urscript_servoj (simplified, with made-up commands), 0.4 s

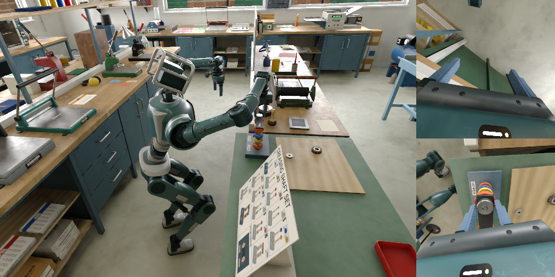R joints 123 35 -100 82 -65 103 -26, 484 -189 189, 0 0 -100, 96 -28 0, 40. L joints 138 55 -117 103 -62 98 -137, 412 284 161, 0 0 -100, 0 100 0, 110. Torso joints 266. Base. Camera -134 -1245 807, 24 81 -54, 95 -31 -4
right: servoj([2.1434, 0.6152, -1.7390, 1.4352, -1.1317, 1.7950, -0.4523])
right: rq_move(162)
left: servoj([2.4042, 0.9654, -2.0340, 1.7926, -1.0818, 1.7171, -2.3862])
left: rq_move(0)
set_torso([0.266])
set_base([0.000, 0.000, 0.0000])

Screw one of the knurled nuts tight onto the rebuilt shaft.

right: servoj([2.1434, 0.6140, -1.7410, 1.4319, -1.1302, 1.7950, -0.4376])
right: rq_move(203)
left: servoj([2.4037, 0.9649, -2.0341, 1.7918, -1.0819, 1.7169, -2.3865])
